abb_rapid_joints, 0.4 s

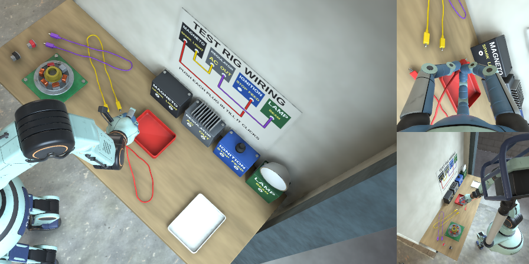R joints -16 26 132 112 43 -93, 385 288 94, 23 74 -63, 96 -8 26, 3, tips 0 -13 143, 2 2 139, -10 7 143. Torso joints 287. Base. Camera 361 -276 1476, 16 34 -92, 99 -4 16
MoveAbsJ [-16.2,26.4,131.9,111.6,42.6,-92.9], vmax, fine, tool0;
g_MoveTo 2.5;
Set_thumb [0.0,-13.0,143.1];
Set_index [2.0,2.1,139.3];
Set_middle [-9.8,6.8,143.2];
Set_torso [287.1];
Set_base [0.0,0.0,0.0];

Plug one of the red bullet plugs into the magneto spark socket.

MoveAbsJ [-23.5,28.8,128.9,133.1,37.3,-91.1], vmax, fine, tool0;
g_MoveTo 13.9;
Set_thumb [-1.0,11.2,125.9];
Set_index [-6.8,-1.4,133.9];
Set_middle [17.2,-19.2,112.2];
